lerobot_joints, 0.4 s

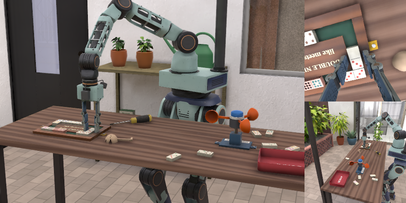R joints 40 58 40 91 -47 50 3, 562 -123 36, 0 -1 -100, -27 96 0, 39. Torso joints 385. Base. Camera 1825 1140 590, -78 -58 -24, -60 80 0
{"j1.pos": 39.9, "j2.pos": 58.3, "j3.pos": 40.4, "j4.pos": 90.5, "j5.pos": -47.1, "j6.pos": 49.6, "j7.pos": 3.4, "grip.pos": 28, "t1.pos": 385.2, "forward.pos": 0.0, "left.pos": 0.0, "turn_left.pos": 0.0}

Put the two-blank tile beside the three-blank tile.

{"j1.pos": 40.1, "j2.pos": 57.6, "j3.pos": 40.7, "j4.pos": 90.9, "j5.pos": -46.7, "j6.pos": 49.9, "j7.pos": 3.3, "grip.pos": 33, "t1.pos": 385.3, "forward.pos": 0.1, "left.pos": 0.0, "turn_left.pos": 0.0}
